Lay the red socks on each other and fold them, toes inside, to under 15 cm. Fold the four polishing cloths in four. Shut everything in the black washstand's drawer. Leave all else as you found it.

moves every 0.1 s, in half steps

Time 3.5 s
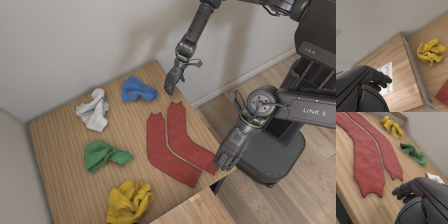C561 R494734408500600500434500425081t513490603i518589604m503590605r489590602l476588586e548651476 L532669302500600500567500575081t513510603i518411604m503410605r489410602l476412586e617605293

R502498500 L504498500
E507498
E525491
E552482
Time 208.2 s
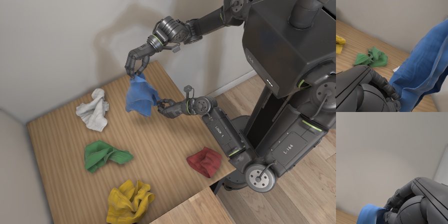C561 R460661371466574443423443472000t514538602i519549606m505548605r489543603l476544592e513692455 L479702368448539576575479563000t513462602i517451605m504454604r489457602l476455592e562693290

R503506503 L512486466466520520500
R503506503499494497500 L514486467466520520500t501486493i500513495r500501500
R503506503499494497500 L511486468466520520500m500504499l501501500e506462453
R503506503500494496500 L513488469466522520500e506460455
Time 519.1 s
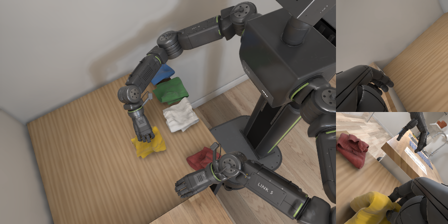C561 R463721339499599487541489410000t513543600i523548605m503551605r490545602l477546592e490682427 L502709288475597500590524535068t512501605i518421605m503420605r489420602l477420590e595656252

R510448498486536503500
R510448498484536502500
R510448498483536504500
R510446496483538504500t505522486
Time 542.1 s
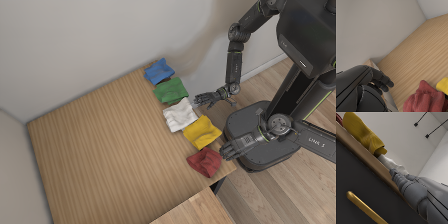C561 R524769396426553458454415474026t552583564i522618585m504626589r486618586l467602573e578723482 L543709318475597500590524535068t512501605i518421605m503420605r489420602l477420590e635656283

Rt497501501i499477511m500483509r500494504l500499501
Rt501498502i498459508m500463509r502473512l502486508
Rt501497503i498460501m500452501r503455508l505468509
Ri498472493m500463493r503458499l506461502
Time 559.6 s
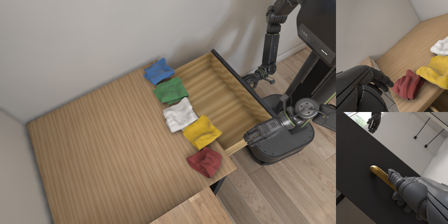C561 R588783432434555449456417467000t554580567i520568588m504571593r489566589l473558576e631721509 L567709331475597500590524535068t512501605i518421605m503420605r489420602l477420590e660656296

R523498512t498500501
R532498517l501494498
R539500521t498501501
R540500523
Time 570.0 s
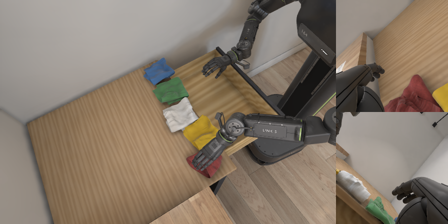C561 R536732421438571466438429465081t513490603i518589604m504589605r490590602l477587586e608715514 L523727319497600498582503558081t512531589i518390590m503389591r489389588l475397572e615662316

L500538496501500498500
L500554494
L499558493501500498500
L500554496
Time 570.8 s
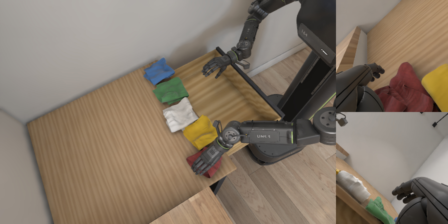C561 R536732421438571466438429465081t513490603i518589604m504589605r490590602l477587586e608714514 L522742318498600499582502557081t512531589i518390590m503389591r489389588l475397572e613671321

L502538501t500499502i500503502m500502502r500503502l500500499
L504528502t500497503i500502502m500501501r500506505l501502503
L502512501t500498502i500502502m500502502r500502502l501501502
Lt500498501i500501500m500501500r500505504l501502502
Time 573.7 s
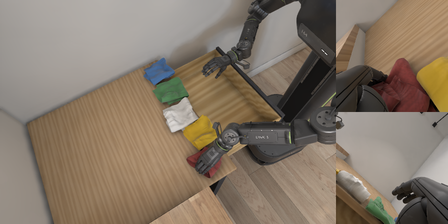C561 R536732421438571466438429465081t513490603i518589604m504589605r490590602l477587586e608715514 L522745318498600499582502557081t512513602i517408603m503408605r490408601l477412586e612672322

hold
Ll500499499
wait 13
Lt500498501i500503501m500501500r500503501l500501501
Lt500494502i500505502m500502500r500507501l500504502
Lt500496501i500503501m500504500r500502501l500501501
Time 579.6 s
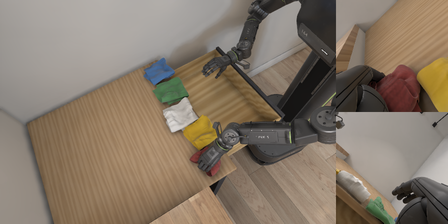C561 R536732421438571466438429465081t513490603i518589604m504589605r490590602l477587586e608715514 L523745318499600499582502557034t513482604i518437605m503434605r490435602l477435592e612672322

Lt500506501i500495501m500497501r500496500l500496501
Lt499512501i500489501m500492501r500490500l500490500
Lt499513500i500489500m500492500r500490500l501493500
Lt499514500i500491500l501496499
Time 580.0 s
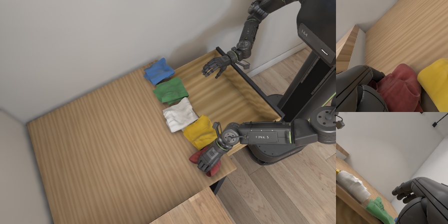C561 R536732421438571466438429465081t513490603i518589604m504589605r490590602l477587586e608715514 L522745318498600499582502558047t513488605i518429606m503429606r490429602l477427592e612672322

Lt499511499i500494499l500497499
Lt500509500i500498500
hold
Lt500504500
Lt500498500i500502500m500501500r500503500l500501500
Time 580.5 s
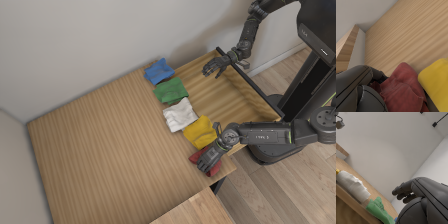C561 R536732421438571466438429465081t513490603i518589604m504589605r490590602l477587586e608715514 L522745318498600499582502557061t513499604i518425605m503427605r490426602l477426592e612672322

Lt500489500i500505500m500502500r500505500l500504500
Lt501480500i500509500m500504500l500503500
Lt501478499i500510500m500505500r500503500l499501499
Lt501485499m500505500r500504500l499501498
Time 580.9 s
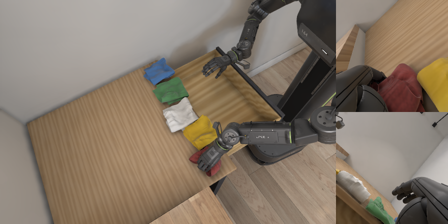C561 R537732421438571466438429465081t513490603i518589604m504589605r490590602l477587586e608715514 L523745318499600499582502557043t513487605i518432605m503430605r490431602l478432594e612672322

Lt500492499i500505500m500506500r500507500l499504498
L503500499t500496499i500505499m500507499r500509500l500507498
L503492499t500498500i500503500m500505500r500508500
L502484501t500499500i500502500r500506500l500504500
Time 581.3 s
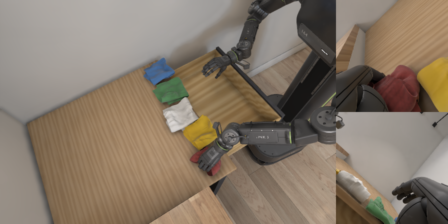C561 R536733421438571466438429465081t513490603i518589604m504589605r490590602l477587586e608715514 L523745318499600499582502558031t513481604i518438605m503437605r490439602l477438592e612672322

L502478501t499501500m500502500l500503500
L502472501i500501500m500502500r500503500l500503500
L502468501
L504464502r500502500
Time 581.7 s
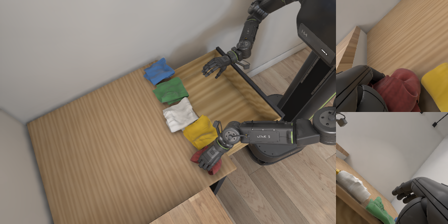C561 R536732421438571466438429465081t513490603i518589604m504589605r490590602l477587586e608715514 L523741318498600499582502557031t513482604i518438605m503439605r490443602l477441592e613670320

L506462502l500501500
L506462502
L506462502
L504464502t500500501
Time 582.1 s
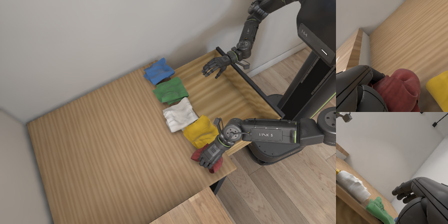C561 R536732421438571466438429465081t513490603i518589604m504589605r490590602l477587586e608715514 L523735318498600499582502558031t513483604i518439605m503439605r490443603l477442592e614667318

L504474502
Ll500501500
Lt500499500m500501500r500502500
Li500501500
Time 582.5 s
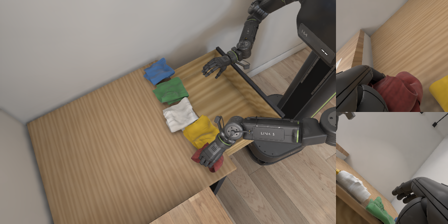C561 R536732421438571466438429465081t513490603i518589604m504589605r490590602l477587586e608715514 L523732318498600499582502558031t513483605i518439605m503439605r490444603l477442592e614666318

Ll500501500
Lm500501500
Lt500499500l500501500
hold
Li500501500l500501500
Lr500501500
hold
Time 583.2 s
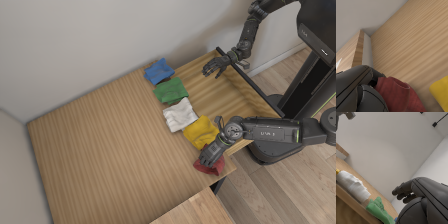C561 R536732421438571466438429465081t513490603i518589604m504589605r490590602l477587586e608715514 L523732318498600499582502558029t513482605i518440605m504441605r490446603l477444592e614665317

Lt500499500m500501500l500501500
hold
hold
Li500501500l500501500
Lr500501500
hold
Lt500499500
Lm500501500
hold
Ll500501500
Li500501500
Lt500499500r500501500
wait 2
Lm500501500l500501500
hold
Lt499499499
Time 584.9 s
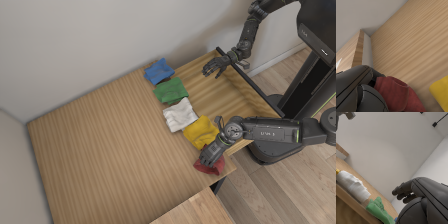C561 R536732421438571466438429465081t513490603i518589604m504589605r490590602l477587586e608715514 L523732318498600499582502558025t513480605i517442605m504443605r490448602l476446592e614665318

Li500501500r500501500
hold
Lt500499500
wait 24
L507486503
L511474505
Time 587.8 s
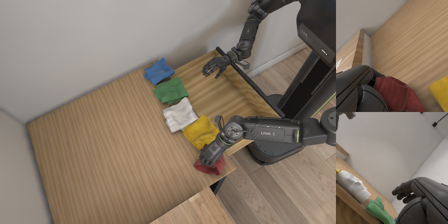C561 R536733421438571466438429465081t513490603i518589604m504589605r490590602l477587586e608715514 L523732319498600499582502557023t513479604i517443605m504444605r490449603l476446592e614665317

L515464506
L520462510e512474486
L535470521e519476480
L550480531500502500500e528478475
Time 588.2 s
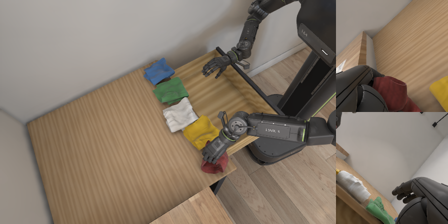C561 R536732421438571466438429465081t513490603i518589604m504589605r490590602l477587586e608715514 L527727321498600499582502557023t513479604i517443605m504444605r490449603l476446592e617662315

L564490539
L569492544499504502500
L571494547
L571494547
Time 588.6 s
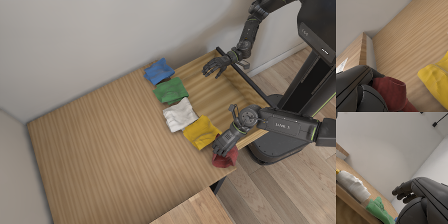C561 R537733421438571466438429465081t513490603i518589604m504589605r490590602l477587586e608714514 L537726327497600498583503556023t513479604i517443605m504444605r490449603l476446592e623660310

L571494547500502500500
L571496549500504500500e530494480
L564502555
L555508560500504500500
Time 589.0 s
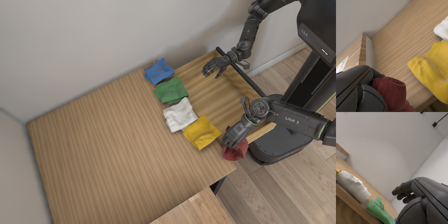C561 R537732421438571466438429465081t513490603i518589604m504589605r490590602l477587586e608715514 L548725335496600498584504555023t513479604i517443605m504444605r490449603l476446592e628660306

L549514564501506498500
L544516566
L544518566501506498500
L543518568500506500500e479500513
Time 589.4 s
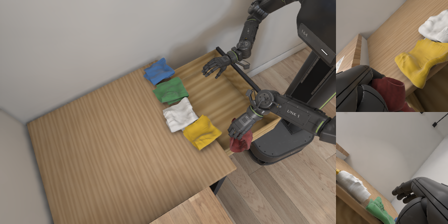C561 R536732421438571466438429465081t513490603i518589604m504589605r490590602l477587586e608715514 L555728346497600498585504552023t513479604i517443605m504444605r490449603l476446592e628662307

L545518569e472484516
L545518569500506500500e462472523
L545518569e458476528
L544518566500504500500e457478530
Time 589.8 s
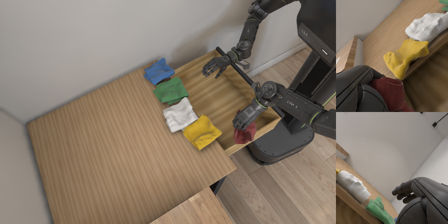C561 R536733421438571466438429465081t513490603i518589604m504589605r490590602l477587586e608715514 L561731357496600498587504550023t513479604i517443605m504444605r490449603l476446592e623659310

L542526561e456486534
L542534556e455490535
L542542554501502498500e455504540
L541544552e460518540
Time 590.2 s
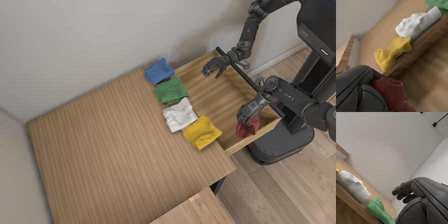C561 R536733421438571466438429465081t513490603i518589604m504589605r490590602l477587586e608715514 L568737366496600498587504549023t513479604i517443605m504444605r490449603l476446592e616657315

L541544552e459516541
L541546552e457518547
L541546552e454514554
L540548549e450510564
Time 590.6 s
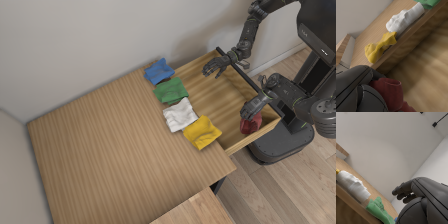C561 R536732421438571466438429465081t513490603i518589604m504589605r490590602l477587586e608715514 L574744374497600499587503549023t513479604i517443605m504444605r490449603l476446592e609660322

L531558539e458522559
L523570527e471540549
L518578520e485556537
L514578514e491560531
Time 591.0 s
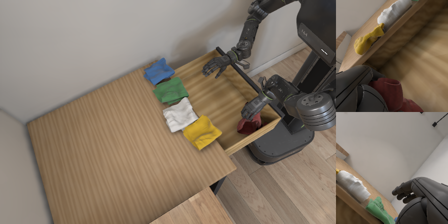C561 R536732421438571466438429465081t513490603i518589604m504589605r490590602l477587586e608715514 L577755378497600498587503549023t513479604i517443605m504444605r490449603l476446592e603665331

L511558509
hold
hold
L502502501
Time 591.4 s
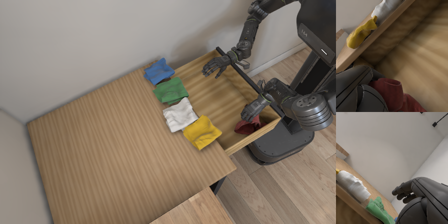C561 R536733421438571466438429465081t513490603i518589604m504589605r490590602l477587586e608715514 L578761379497600499587503549023t513479604i517443605m504444605r490449603l476447592e603671333

hold
hold
hold
hold
hold
L501498498
hold
hold
L503500499
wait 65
R495500507 L500476500505500504500t500501500i500499500m500499500r500498500l500499500
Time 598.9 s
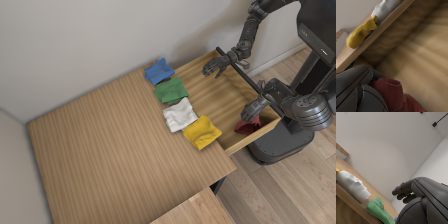C561 R536733421438571466438429465081t513490603i518589604m504589605r490590602l477587586e608715514 L578761379497600499587503549023t513479604i517443605m504444605r490449603l476446592e603671333

R488500512499500502500 L497452501510500506500r500496500l500497500
R482500516 L497434501514500508500t500502500i500498500m500497500r500493500l500493500e513458469
R480498518498500504500 L497428501516500509500t500497500i500502500m500502500r500500499l501500500e515450465
R478498517 L497426501516500509500t500495500i500504500m500504500e517448464
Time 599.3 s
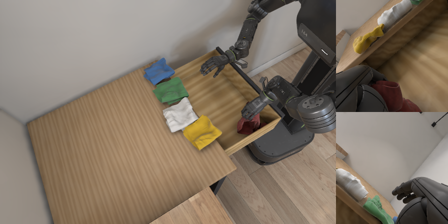C561 R534733423438570465439429466081t513490603i518589604m504589605r490590602l477587586e607714515 L578754380494600504587503549025t513480604i517442605m504442605r490444603l476442592e605666329

R478498517498500504500 L497424501516502509500r500506500l500506500e522450463
R478498517498500504500 L496424500516502509500t500496500i500504500m500504500l500505500e524450462
R480500518 L496426500517500511500t500497500i500504500m500504500r500504500l500505500e526454463
R480500516 L491428505519500512500t500497500i500504500m500504500r500505500l500506500
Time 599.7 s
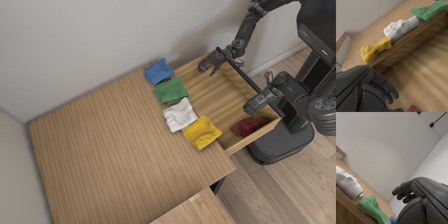C561 R530733426437569464440427466081t513490603i518589604m504589605r490590602l477587586e607713516 L576741380488598514587503549014t513474604i517447605m504448605r490450602l477449592e608658323

R480500516499502502500 L486430512520502515500t500497500i500505500m500504500r500505500l500506500
R479502513 L484432517522502515500t500497500i500505500m500504500r500505500l500506500
R481502514499502502500 L482434518523502518500t500496500i500505500m500504500r500505500e523476475
R479502513499504502500e497498497 L481434520525502519500i500505500m500505500
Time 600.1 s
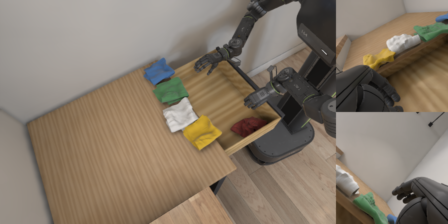C561 R526733429436568465441427467081t513490603i518589604m504589605r490590602l477587586e606712517 L574730383481595525587505549005t513471604i517453605m504452605r490455602l477455592e612653318

R481502514 L482434518525502519500t500496500i500505500m500505500
R481502514499504502500 L481436520525502519500t500496500i500504500m500505500
R479502513 L481434520523502518500t500496500m500503500e521484481
R479502513499502502500 L481434520523502518500t499496500e520486482
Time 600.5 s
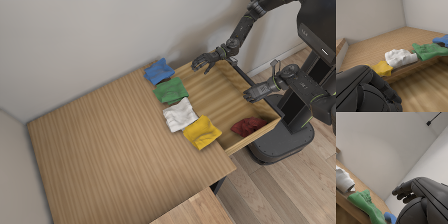C561 R523734430435567465440426468081t513490603i518589604m504589605r490590602l477587586e606712516 L570721386473589536587507549000t513467604i518457606m504458605r490458602l477456592e616651315

R482500512499502502500 L479436519523502518500t500496499i500504499e519490486
R482500512 L473446528524502516500t501488495i499508497m500503498e506494496
R485498511 L468456535520502515500t501487495m500504498
R485498509500502500500 L466464540518502514500t500496499i500503499m500501500
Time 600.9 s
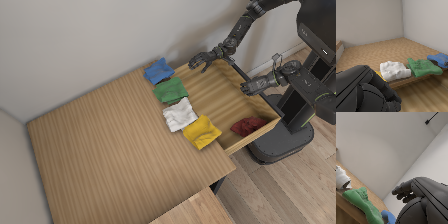C561 R520734433434567466441426469081t513490603i518589604m504589605r490590602l477587586e605712516 L565710391465581548587509549000t512464604i517457606m503459605r490458602l477456592e617649314

R487500510500504500500 L465468544518502514500
R487500510 L462468545518502514500e484530513
R487498510e492502503 L464470546518502514500t501497499m500501499e486538514
R487498510e494498500 L463470543518502514500e486538514
